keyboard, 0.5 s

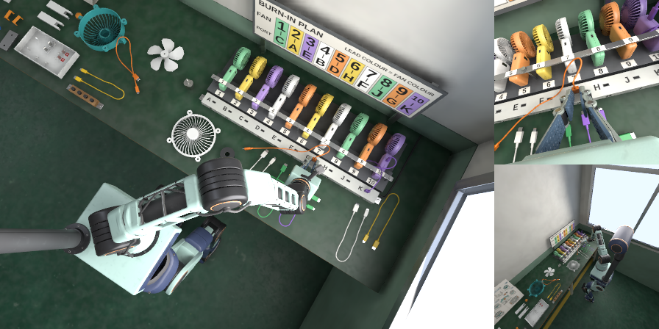R 214 1175 245, 35 74 57, 85 0 -52, 15. Base. Camera 1232, -1 98 20, 100 1 0

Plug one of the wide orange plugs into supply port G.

> r6 x14
